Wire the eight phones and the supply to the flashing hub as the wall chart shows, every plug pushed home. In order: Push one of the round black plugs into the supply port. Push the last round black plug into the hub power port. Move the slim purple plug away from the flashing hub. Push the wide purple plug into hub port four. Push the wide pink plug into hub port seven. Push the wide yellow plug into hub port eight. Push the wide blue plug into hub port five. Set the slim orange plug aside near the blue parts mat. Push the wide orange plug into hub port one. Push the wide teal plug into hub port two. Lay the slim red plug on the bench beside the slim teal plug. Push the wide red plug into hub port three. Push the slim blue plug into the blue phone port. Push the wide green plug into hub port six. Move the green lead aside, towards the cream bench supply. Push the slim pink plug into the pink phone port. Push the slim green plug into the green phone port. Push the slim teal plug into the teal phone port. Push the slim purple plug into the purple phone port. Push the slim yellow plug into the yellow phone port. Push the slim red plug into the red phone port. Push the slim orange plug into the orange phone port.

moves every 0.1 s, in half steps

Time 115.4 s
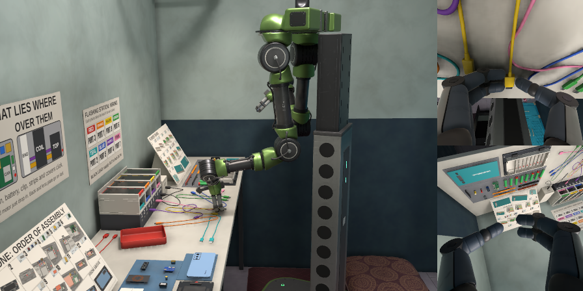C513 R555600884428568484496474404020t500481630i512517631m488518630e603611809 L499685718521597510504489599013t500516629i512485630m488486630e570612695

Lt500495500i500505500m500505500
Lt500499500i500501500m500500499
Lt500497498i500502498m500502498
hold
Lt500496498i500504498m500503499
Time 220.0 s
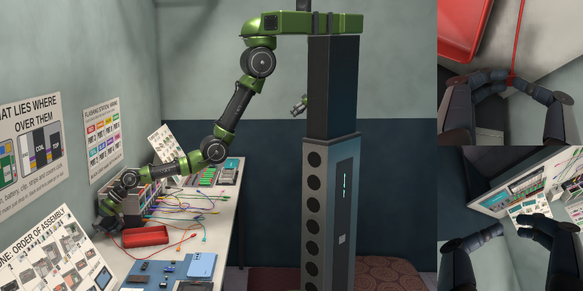C513 R602603856427568509464474411020t500481630i512517631m488518630e622615769 L388680651479597511422490439007t500512629i512488631m488488631e495605670

L540402456500486500500
L565384444500480500500t500490494i500508496m500509495
L582382443500474500500
L603396456500470500500t500489493i500508495
L621414474501464498500
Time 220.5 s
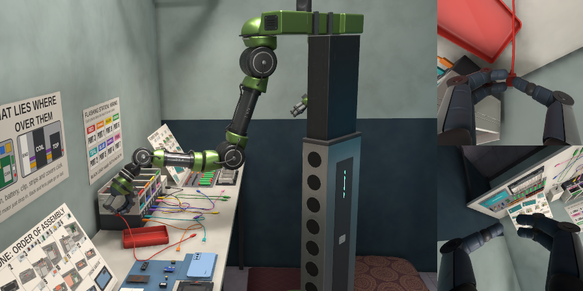C513 R602603856427568509464474411020t500481630i512517631m488518630e622615769 L405656640477597507434489426007t500512629i512488631m488489631e510611671

L635442501499460498500t500488492i500509495m500510495
L641470530499458498500
L636500562501458498500t500487491i500510494m500511494
L621522584501458498500
L576542602503464497500
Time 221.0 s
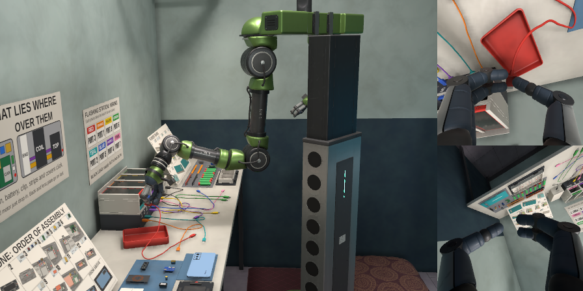C513 R602604856427568509464474411020t500481630i512517631m488518630e622615769 L434652650477597499460490409007t500512629i512488631m488489631e535616677

L533554612504468495500t500486490i500511494m500512493
L499564621504470495500
L485572625503472497500t500485489i500512493
L484586623501474498500
L485590614498478499500t500484488m500513492
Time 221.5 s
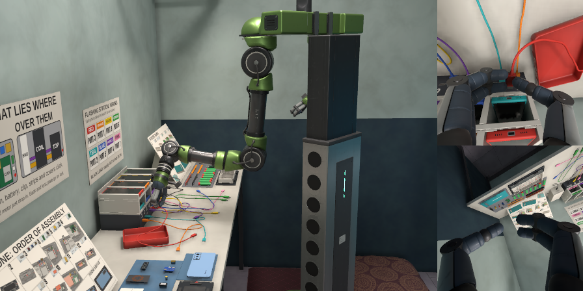C513 R602603856427568509464474411020t500481630i512517631m488518630e622615769 L433667678479598495482491402007t500512629i512488631m488489631e534616679

L490576591498482501500
L489554564499488504500
L493534538499494502500
L496520520
hold
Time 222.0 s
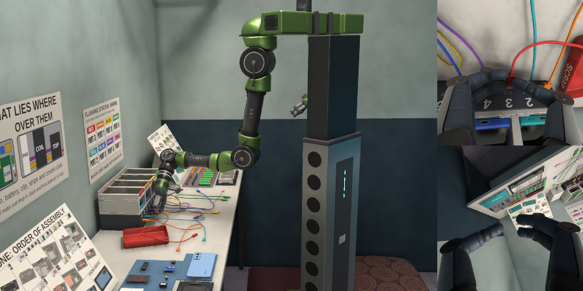C513 R602604856427568509464474411020t500481630i512517631m488518630e622615769 L431677690478597492489489401007t500512629i512488631m488489631e526615682

hold
hold
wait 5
L501502498500498500500
hold
hold
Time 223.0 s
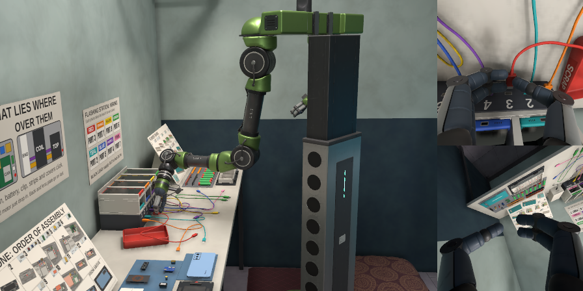C513 R602603856427568509464474411020t500481630i512517631m488518630e622615769 L431677690479597492489490401007t500512629i512488631m488489631e526615683

L492504500
L485504502
L481502501
L483502501
L485502500
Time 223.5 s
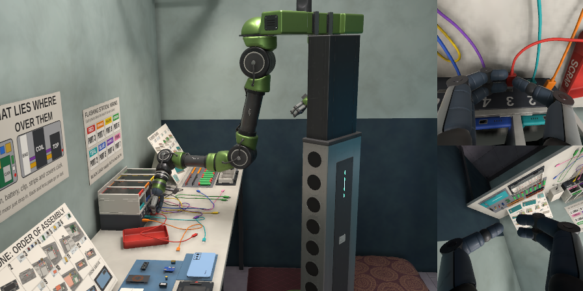C513 R602604856427568509464474411020t500481630i512517631m488518630e622615769 L428677690479597492489490401007t500512629i512488631m488489631e523615683

L487502500
L489500501t500483488i500513492m500514492
L490500499
L487500500
L485500500
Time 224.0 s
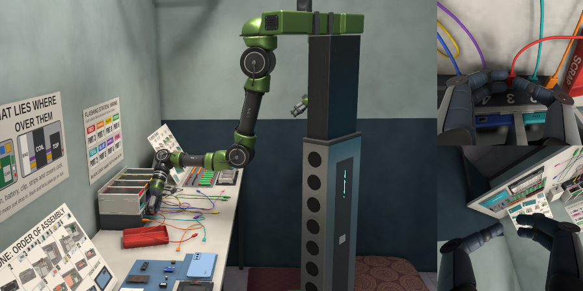C513 R602604856427568509464474411020t500481630i512517631m488518630e622615769 L426677690479597492489490401007t500512629i512488631m488489631e521614684

L483500501
L481500501
L479500500
L481500501
hold
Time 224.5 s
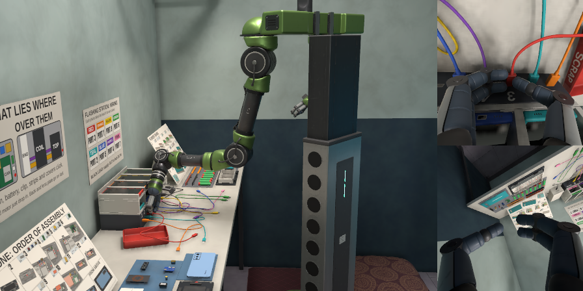C513 R603604856427568509464473411020t500481630i512517631m488518630e622615769 L425677690480598492489490401007t500512629i512488631m488489631e519614685

hold
L485504500
hold
L492504500
L498506499
hold
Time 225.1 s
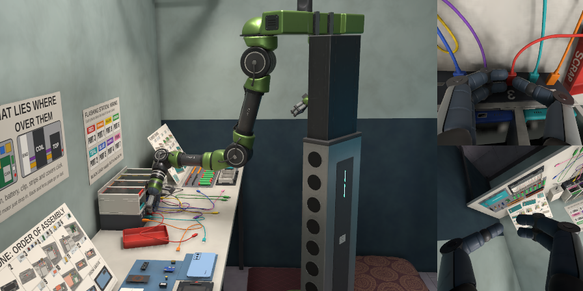C513 R602603856427568509464474411020t500481630i512517631m488518630e622615769 L425677690479597492489489401007t500512629i512488631m488489631e519614685

hold
L499504498
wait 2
Lt500487491i500510494m500511494
Lt500495497i500504498m500504498
Lt500501500i500499500m500499500
